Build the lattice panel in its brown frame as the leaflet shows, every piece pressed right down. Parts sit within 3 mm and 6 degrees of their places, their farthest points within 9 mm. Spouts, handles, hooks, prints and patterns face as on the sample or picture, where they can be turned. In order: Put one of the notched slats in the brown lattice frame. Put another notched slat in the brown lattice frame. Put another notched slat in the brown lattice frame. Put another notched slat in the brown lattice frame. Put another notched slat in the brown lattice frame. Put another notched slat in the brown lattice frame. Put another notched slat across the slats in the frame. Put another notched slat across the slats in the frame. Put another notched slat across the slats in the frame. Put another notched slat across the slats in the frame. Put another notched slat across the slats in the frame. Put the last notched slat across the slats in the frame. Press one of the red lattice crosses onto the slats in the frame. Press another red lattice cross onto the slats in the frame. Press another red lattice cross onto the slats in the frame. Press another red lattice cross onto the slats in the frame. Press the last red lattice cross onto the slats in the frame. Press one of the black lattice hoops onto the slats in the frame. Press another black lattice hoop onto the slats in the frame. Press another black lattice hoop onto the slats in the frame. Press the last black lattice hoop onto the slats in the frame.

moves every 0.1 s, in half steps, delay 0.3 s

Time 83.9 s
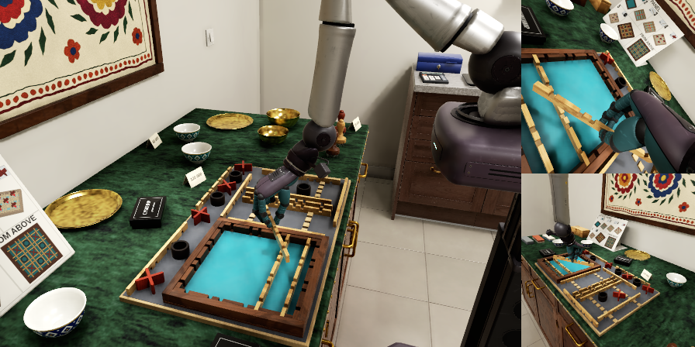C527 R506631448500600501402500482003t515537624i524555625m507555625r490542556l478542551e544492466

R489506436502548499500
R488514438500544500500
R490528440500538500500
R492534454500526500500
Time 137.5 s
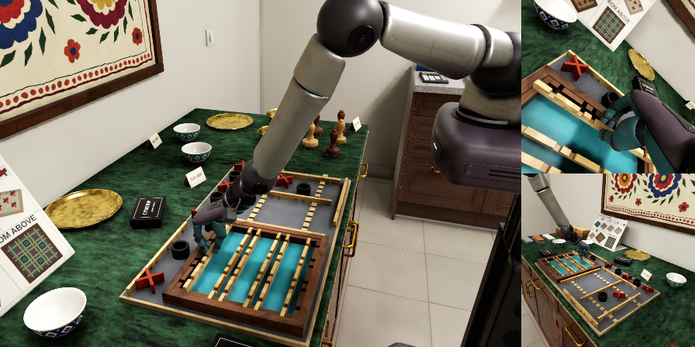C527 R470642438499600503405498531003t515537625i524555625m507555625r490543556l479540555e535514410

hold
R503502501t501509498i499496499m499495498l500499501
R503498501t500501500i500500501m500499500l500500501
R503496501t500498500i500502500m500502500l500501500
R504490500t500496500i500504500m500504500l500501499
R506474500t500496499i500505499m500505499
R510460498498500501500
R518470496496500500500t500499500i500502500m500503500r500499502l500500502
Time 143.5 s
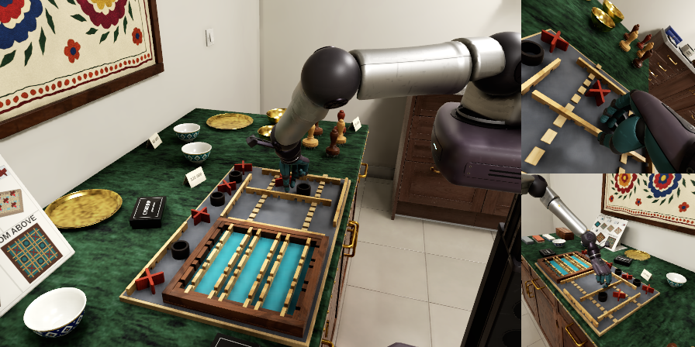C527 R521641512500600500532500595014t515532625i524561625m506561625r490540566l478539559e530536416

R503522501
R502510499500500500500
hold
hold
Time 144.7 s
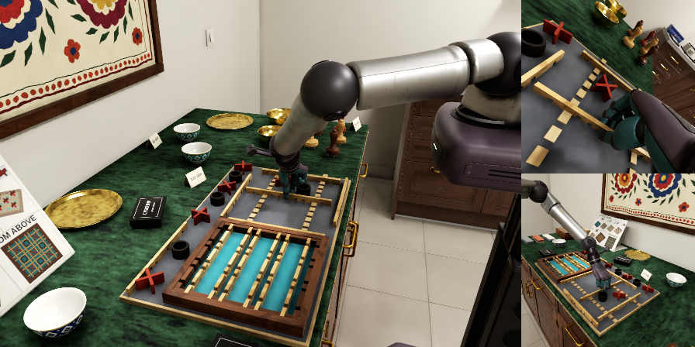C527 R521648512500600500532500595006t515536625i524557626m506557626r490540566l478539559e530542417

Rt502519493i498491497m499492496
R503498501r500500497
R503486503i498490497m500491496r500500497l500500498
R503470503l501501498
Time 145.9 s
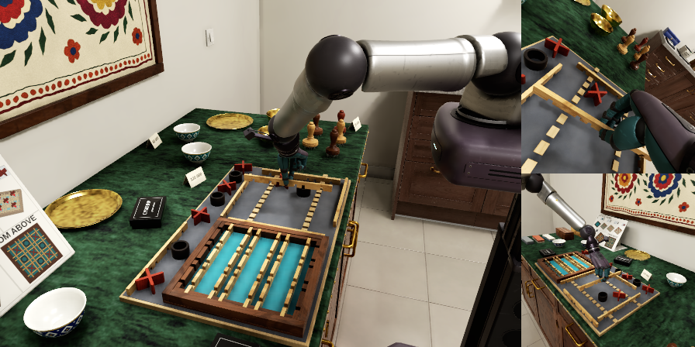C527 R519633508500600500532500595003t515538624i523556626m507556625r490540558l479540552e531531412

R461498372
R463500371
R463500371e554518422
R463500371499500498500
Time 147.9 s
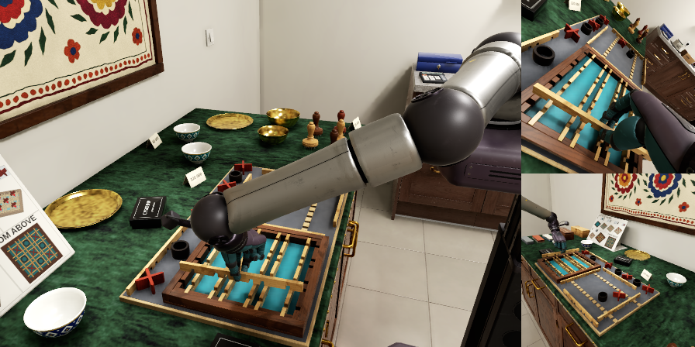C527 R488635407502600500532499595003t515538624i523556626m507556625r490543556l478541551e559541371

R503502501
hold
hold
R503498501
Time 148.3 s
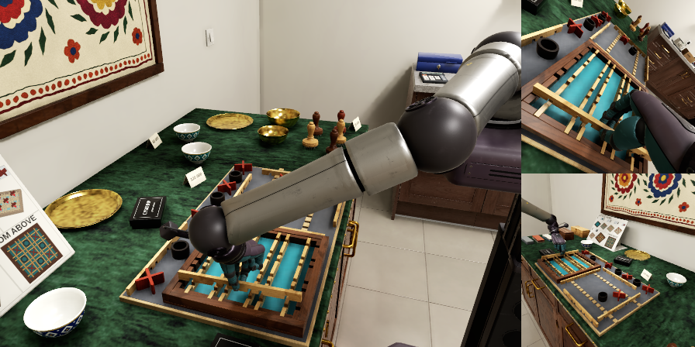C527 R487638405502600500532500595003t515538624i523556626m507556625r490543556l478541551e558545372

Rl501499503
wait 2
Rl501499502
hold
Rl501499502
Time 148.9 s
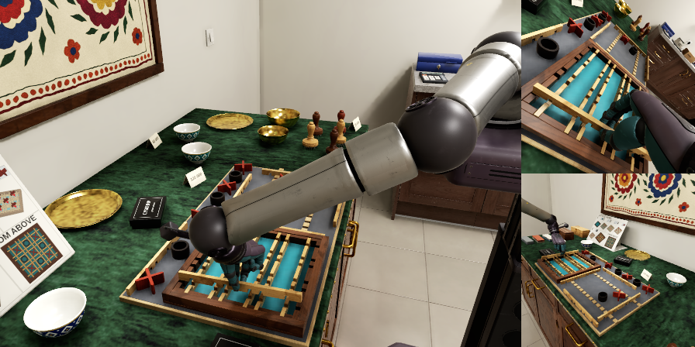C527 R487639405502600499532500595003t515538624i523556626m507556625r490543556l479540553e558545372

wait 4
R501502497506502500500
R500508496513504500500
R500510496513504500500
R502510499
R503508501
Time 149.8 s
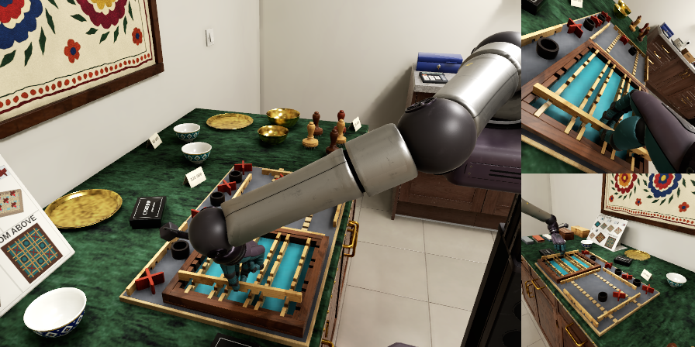C527 R487639405502600500532499595003t515538624i523556626m507556625r490543556l479539555e558545372

R501506504
R501506502
R501506502
R503508501501500502500
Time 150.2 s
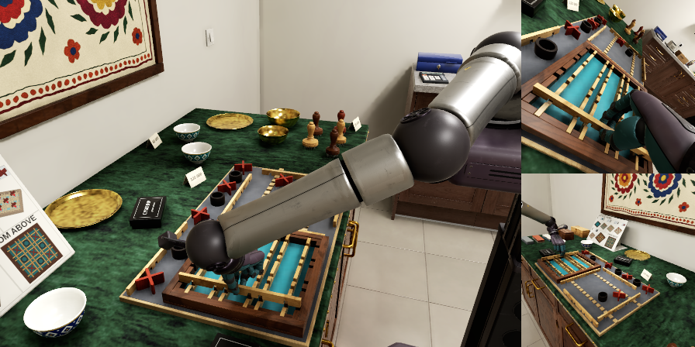C527 R487641405503600506533494594003t515538624i523556626m507556625r490543556l479539555e557549373

R503506501501500504500
R504506500
R504508500
R504508500499498503500
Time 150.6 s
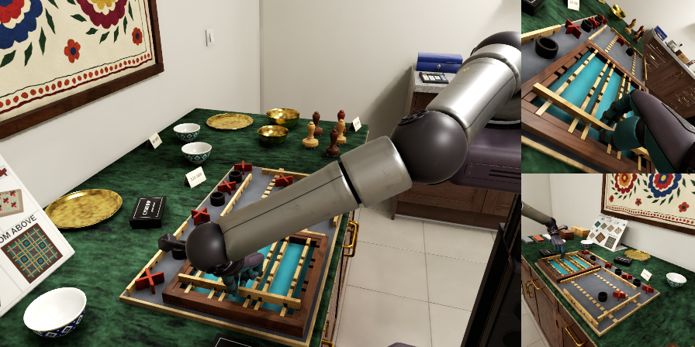C527 R487642405502600506534494594003t515538624i523556626m507556625r490543556l479539555e557550374

hold
hold
R503504501500500500500
hold
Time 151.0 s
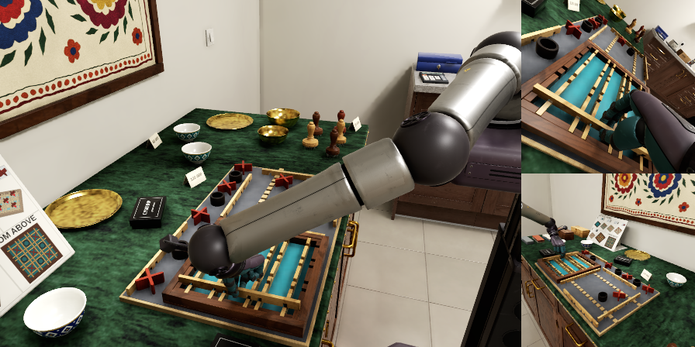C527 R487643405500600506533494594003t515538624i523556626m507556625r490543556l479539555e558550373

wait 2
R503502501t501509497i499495498m500496498l500499501
R503498501t500501500i500499500m500499500l500500501
R503496501t500498500i500502500m500502500l500501500
R503490501t500496500i500504500m500504500l500501499
R504474500t500496500i500505500m500505500
R504458500498500501500
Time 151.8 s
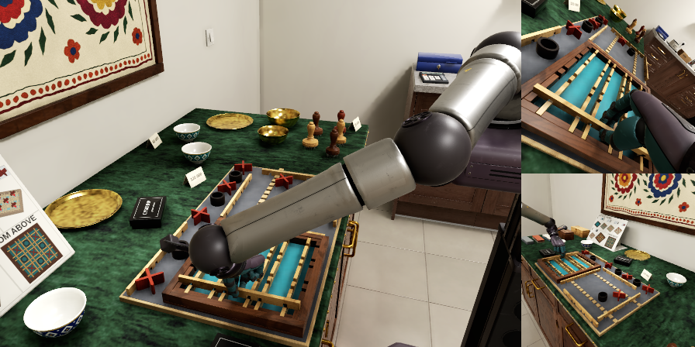C527 R487643405500600506533494594004t515537625i523556626m507556625r490543556l479538556e558550373

R500460496491500503500t500498500i500502500m500501500r500499502l500500502
R498472490481498505500r500498506l501499502
R498490488469498507500m499499500r500499505l501500504
R499502492465498509500r500499503l500500502
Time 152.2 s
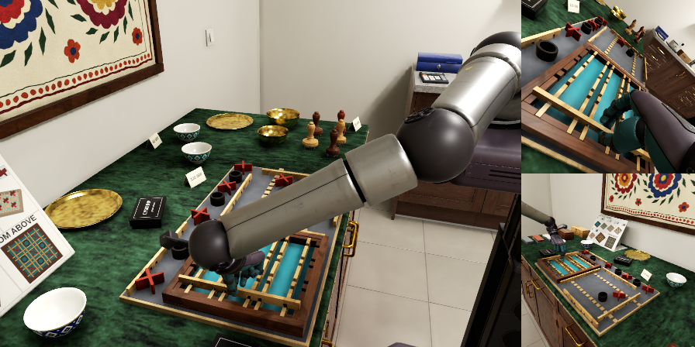C527 R487639405500600506533494594013t514533625i524561626m507561626r490543556l479539555e558548372

R500516496471498509500r500500502l500500502e496474501
R502524499l500500501e494504502
R502532499r500500502
R502536499498500501500r500500502
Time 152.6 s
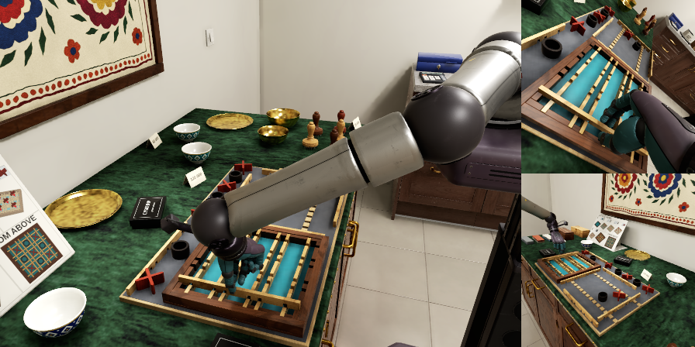C527 R486637402497600491532509594014t515533625i523561626m506561626r490541561l479539558e559539371

R502540499
R502538499r499500502
R504534499i501503501
R502526495m500502501
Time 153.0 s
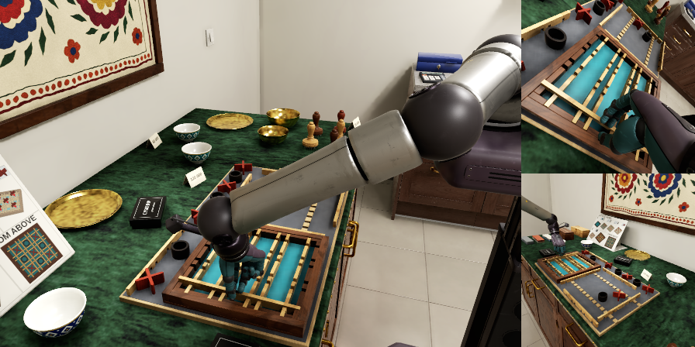C527 R486641402495599485531516594012t515532625i523559625m506561626r490541563l479539559e558540371

Ri502507503m501504502r500499501
R502524493i502509503m501506502
Ri502510503
Ri502511504m501507503
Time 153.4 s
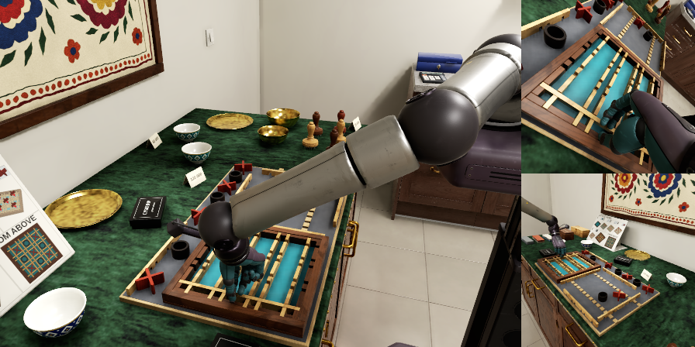C527 R486643403494599485531516594009t515532625i523556623m506557624r490541565l479539559e557542372

Ri503512504m501507503
Ri503512504m501508504
R503508497i503513504
R507476502i503514504m500508504
R521458522497496499500i503514504
R542452557499490498500m500505502
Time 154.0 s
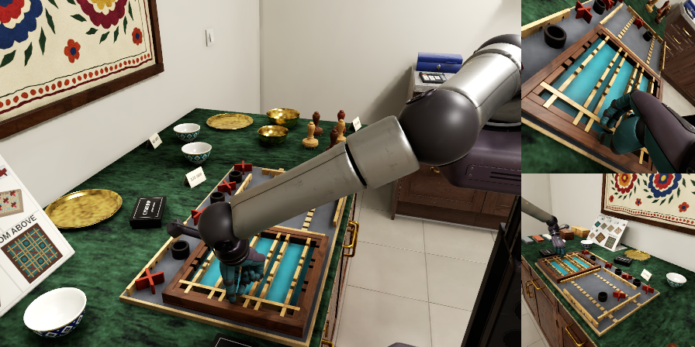C527 R486643403494599486531516594010t515532625i523557624m507559624r490540566l479539559e557542372

R561460584502480499500i499496499m500497499
R572476597504470499500i498491498m500495498e532454477
R575490600504460500500i498491498
R573496599506454500500
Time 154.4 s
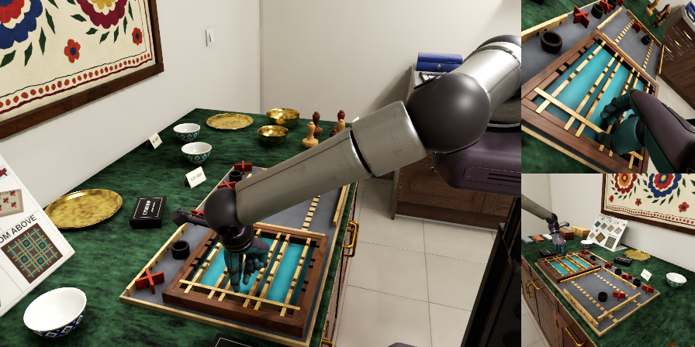C527 R489638407496599484528516594021t515532625i526571628m507567628r490540566l479539559e559536370

R572498597506452500500
R572498597506452500500
R572498597506454500500
R570498598506454500500
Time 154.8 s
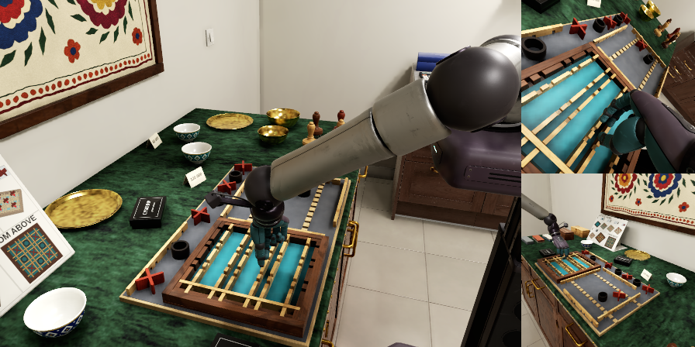C527 R502636424499599486506514599014t515532625i524562626m507562626r490540566l479539559e564528367

R570498598505452502500
R570500598505452502500
R570498598505452502500
R570498596507452502500
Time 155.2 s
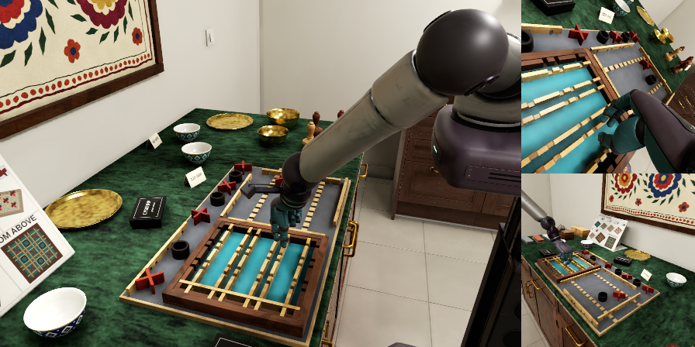C527 R512636438502599489482512598014t515532625i524561626m507562626r490540566l479539559e560518372

R569496594506452504500
R568496592504452505500
R568498592502452506500e449502668
R569498594502452506500
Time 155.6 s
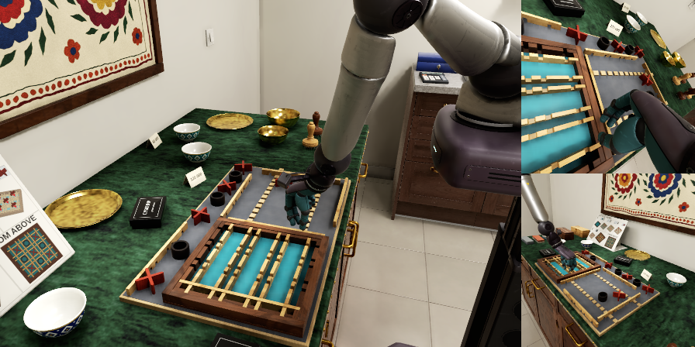C527 R524636455505600493456509589014t515532625i524561626m507562626r490540566l479539559e545503397

R571500593502452506500
R571500593502452506500
R573500594502452506500
R573500594502452506500e494558632
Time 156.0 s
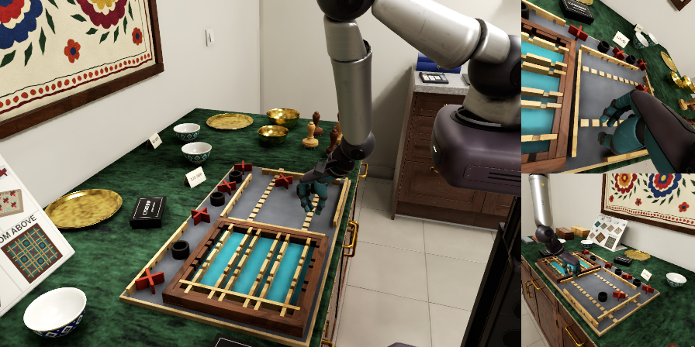C527 R536636473504600497430505571014t515532625i524561626m507562626r490540566l479539559e535502426

R575500594501454504500e501558623
R573504593501460504500e509562616
R567510584501468502500
R557518573501480502500
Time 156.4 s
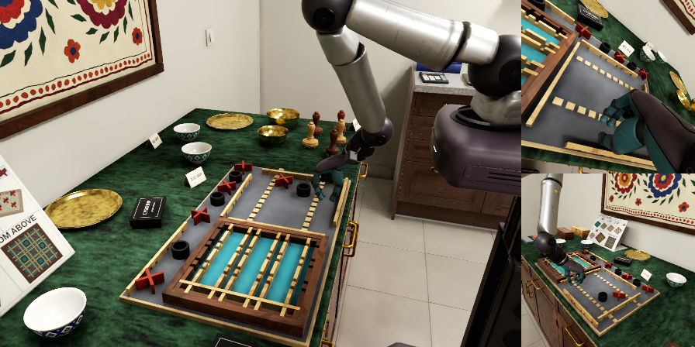C527 R548636489501600500413501549014t515532625i524561626m507562626r490540566l479539559e533510449

R541522553501488502500
R527526533
R514522516
hold
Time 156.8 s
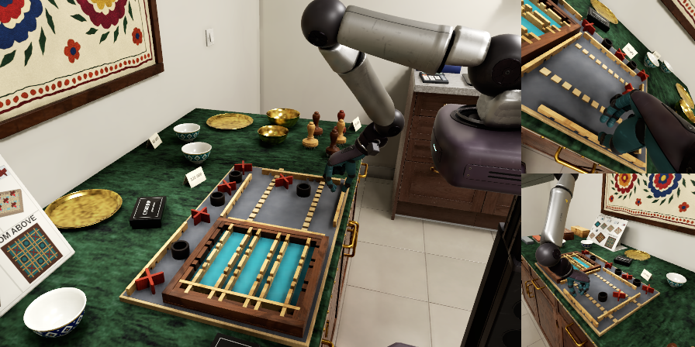C527 R557637501500600500406500534014t515532625i524561626m507562626r490540566l479539559e535520468

R503504501500500500500
R500500500
hold
hold
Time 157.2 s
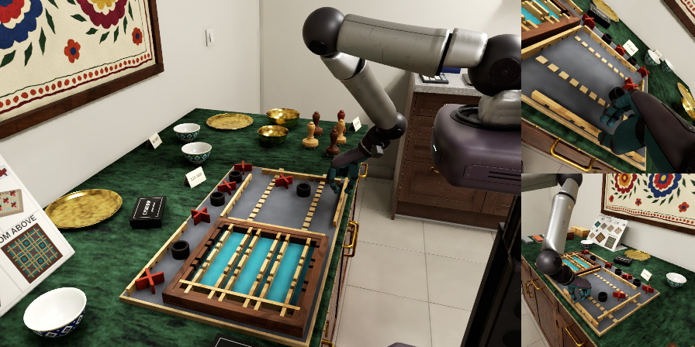C527 R561641506500600500405500532014t515532625i524561626m507562626r490540566l479539559e536525474

hold
hold
R501500497
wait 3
R504516499
R504530499
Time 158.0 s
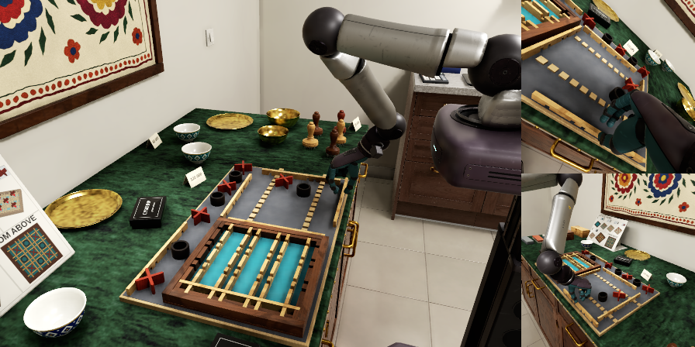C527 R561641506500600500405500532014t515532625i524561626m507562626r490540566l479539559e536525473

R504538499
R504534499
R502522499
hold
R502504499
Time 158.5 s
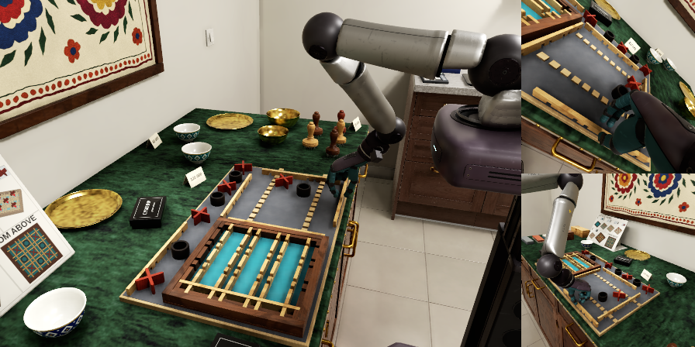C527 R561645505500600500405500532014t515532625i524561626m507562626r490540566l479539559e536528474

hold
hold
hold
Rt500506500i500493500m500494500
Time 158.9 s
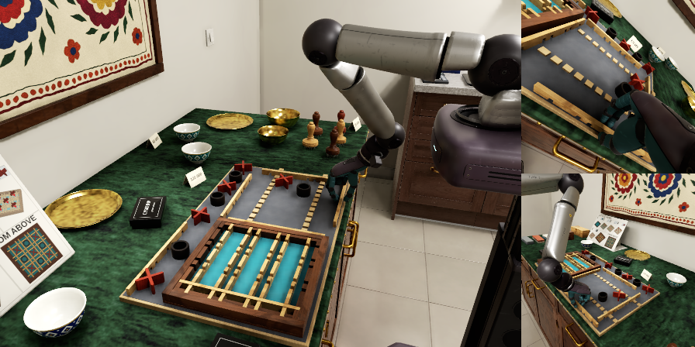C527 R561648505500600500405500532014t515532625i524561626m507562626r490540566l479539559e536531475

hold
Ri500493499m500494499
Rm500493499
Rt501506498i499496499m499497499
Rt502513495i498494498m499495497r500501498l500500498
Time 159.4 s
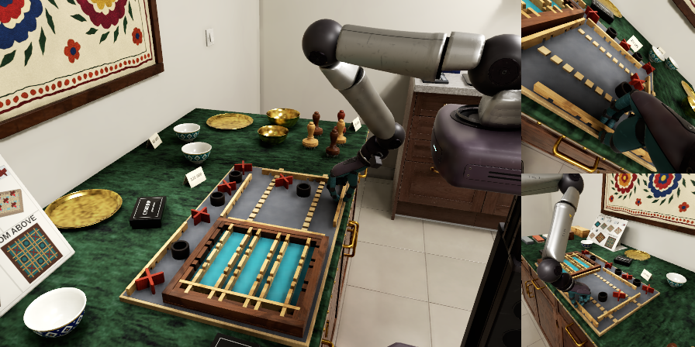C527 R561648505500600500405500532007t515536625i524557626m507558626r490540566l479539559e536531475

Rt502520493i498492497m499493496r500500497l501500497
Rt502520493i498491497m499492496
R502492499t502518493i498491496r500500497l501501497e498498494
R502480499r500500497e497486491
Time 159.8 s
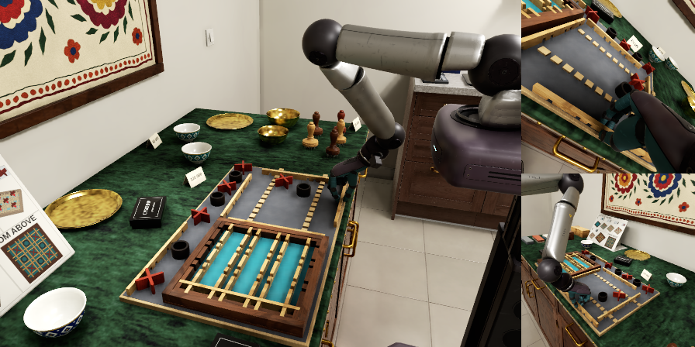C527 R561648505500600500405500532004t515536625i524555626m506555626r490540566l478539559e536531475

R502458499i498490496l501500498e497468486
R503436501r500500497l500500498e497446482
R494424489500502500500
R476424469500506500500i497491497r500501497l500500498
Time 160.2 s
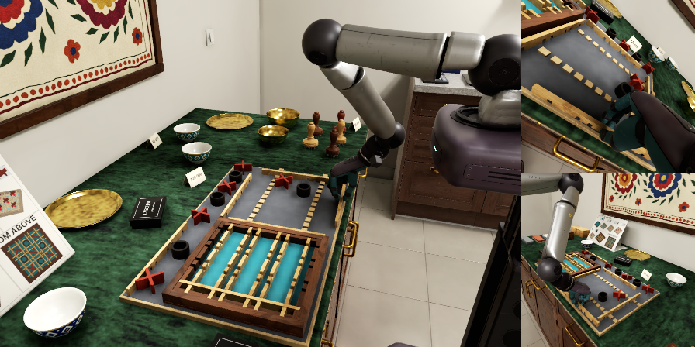C527 R561647505500600500405500532003t514538624i524555626m506556626r490540562l479540556e536531475

R456438444500516500500
R442460423500528500500r500501498l500501498
R434480414500538500500e490436380
R433492412500544500500e493446371
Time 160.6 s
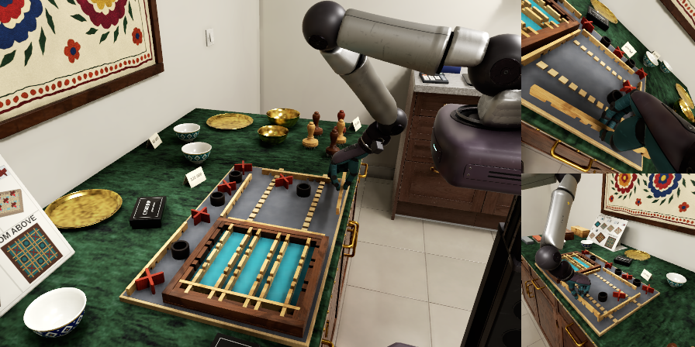C527 R560637505500600500405500532003t514537624i525554626m506556626r490540559l479540554e535520470

R436498413500548500500i498490496m500491495r500501499l500501499
R438498414500548500500
R439498416500548500500
R437498417502548499500r499502499
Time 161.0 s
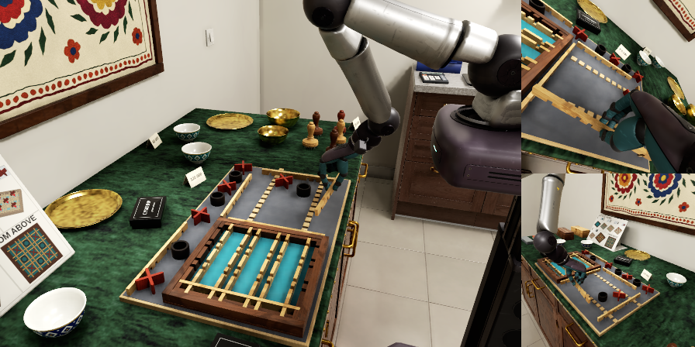C527 R549631491500600501414500550003t514538624i524555626m506556626r490541557l478541551e534508451

R437500417502548499500
R437500417500548500500e546494325
R437500417500548500500e561514313
R440498420500548500500
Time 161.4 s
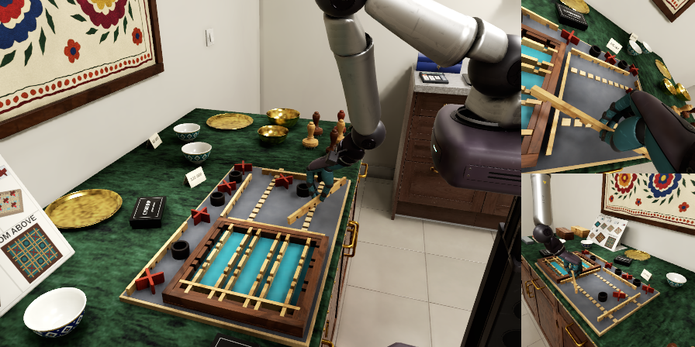C527 R538631477500600501431499572003t514537624i524555626m506555625r490542556l478542551e536500429

R440500418499548498500
R436500415498548501500
R431498411498546501500
R432496408498546501500
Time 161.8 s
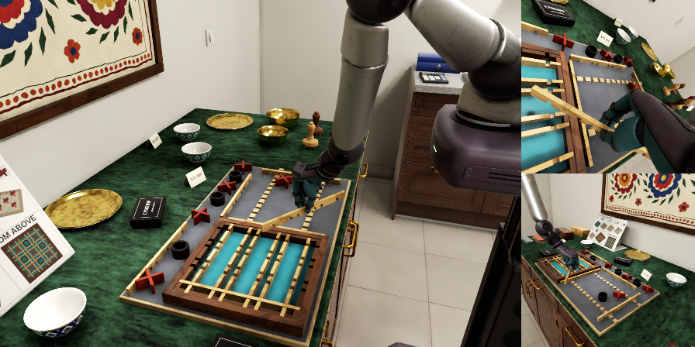C527 R527631463501600502454499589003t514537624i524555626m506555625r489543556l478542551e545502399

R435496411500548500500
R437498417501548497500
R438498419501548497500
R439498420501548497500
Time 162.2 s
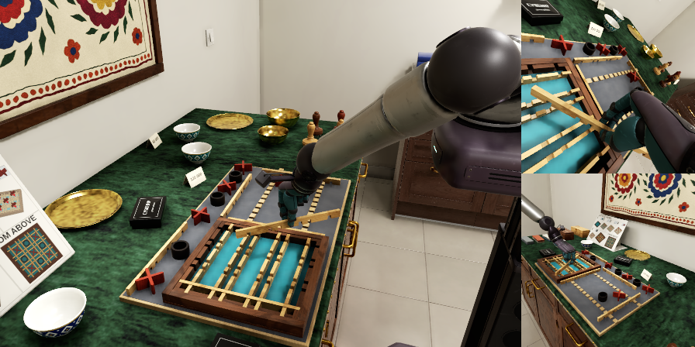C527 R516631449501600500479500598003t514537624i524555626m506555625r489543556l478542551e565526366

R438500419500548500500
R438506419500544500500
R441514422500536500500
R453528436499524498500
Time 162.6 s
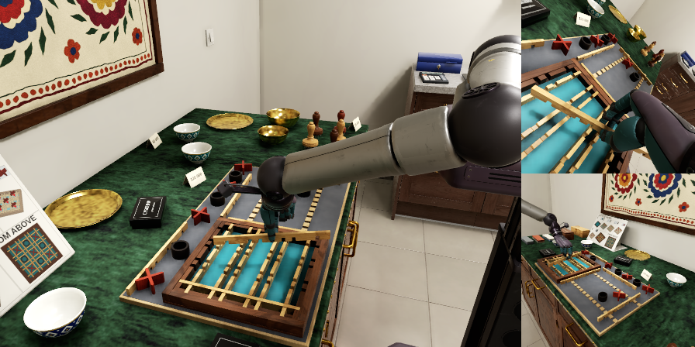C527 R506631436502600500504500600003t514537624i524555626m506555625r489543556l478542551e570539362

R466534453
R482534475498506501500e483532517
R491526488
R499516498
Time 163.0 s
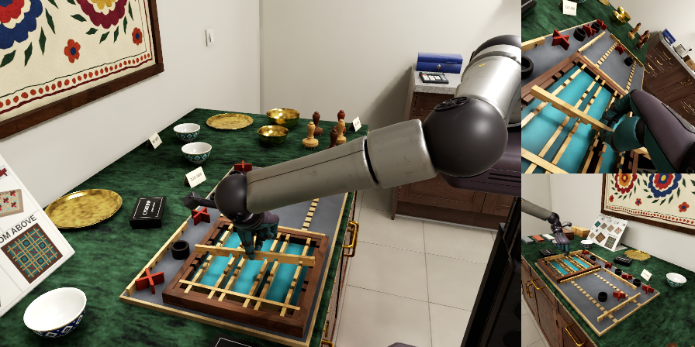C527 R495632422502600501528499596003t514537624i524555626m506555625r489543556l478542551e563544367

hold
hold
R503498501
hold
